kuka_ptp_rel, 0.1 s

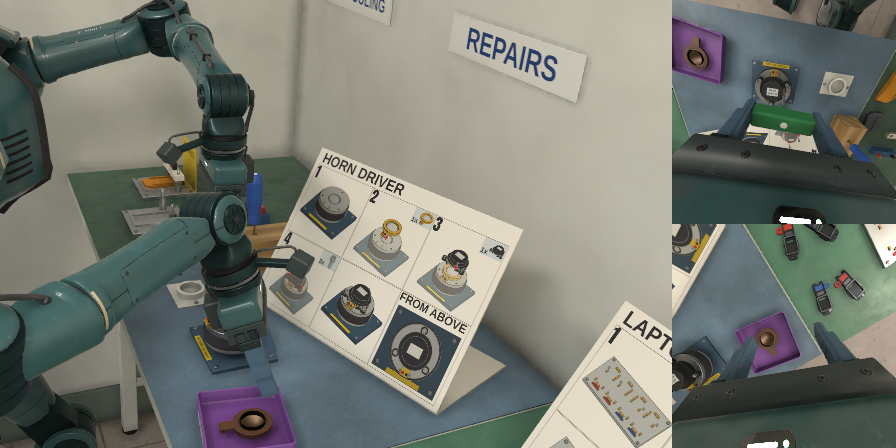R joints 59 72 -58 121 -114 87 54, 442 -335 148, 33 -9 -94, -15 -99 4, 80. L joints 108 5 -100 89 108 -82 88, 412 -56 207, 0 0 -100, -12 99 0, 75. Torso joints 384. Base. Camera 293 -1089 707, 25 87 -42, 97 -24 9

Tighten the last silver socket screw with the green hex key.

L: PTP_REL {A1 0.60, A2 0.24, A3 -1.04, A4 0.37, A5 1.09, A6 1.00, A7 11.26}
L: GRIP(65.6)
